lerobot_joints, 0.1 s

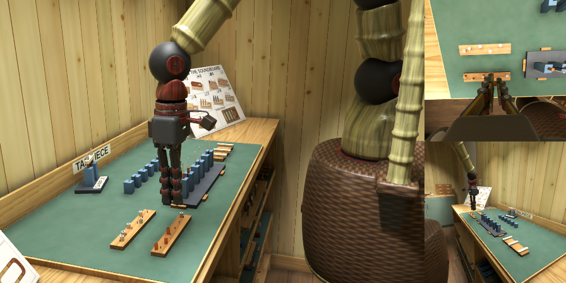R joints -46 12 32 94 0 40 37, 408 395 100, 0 1 -100, 17 -99 0, 6. Torso joints 267. Camera 15 1031 444, 41 -87 -29, -90 -43 0
{"j1.pos": -46.2, "j2.pos": 12.5, "j3.pos": 32.4, "j4.pos": 94.2, "j5.pos": 0.1, "j6.pos": 40.2, "j7.pos": 36.5, "grip.pos": 5, "t1.pos": 266.8}

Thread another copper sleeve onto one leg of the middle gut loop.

{"j1.pos": -42.5, "j2.pos": 8.3, "j3.pos": 31.2, "j4.pos": 96.7, "j5.pos": 0.0, "j6.pos": 43.4, "j7.pos": 32.8, "grip.pos": 0, "t1.pos": 266.8}
